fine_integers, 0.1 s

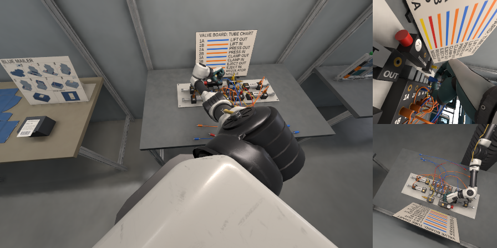R 346 -707 95, -69 -37 -62, 46 -89 1, 0, tips 18 36 106, 18 58 107, 7 45 63, -10 43 56, -22 42 51. Base. Head -45 60. Camera 41 -53 695, 35 -35 -87, -71 -71 0
34555,-70665,9471,25696,6273,-12464,48,1834,3605,10552,1839,5812,10731,663,4492,6296,-1045,4287,5610,-2238,4200,5057,0,0,0,-7837,10468

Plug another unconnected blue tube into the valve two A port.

34801,-70783,8072,25695,6806,-12073,33,1961,5017,9741,2114,4519,10007,664,4494,6319,-1014,4263,5636,-2189,4200,5091,-3,-12,3,-7834,10467
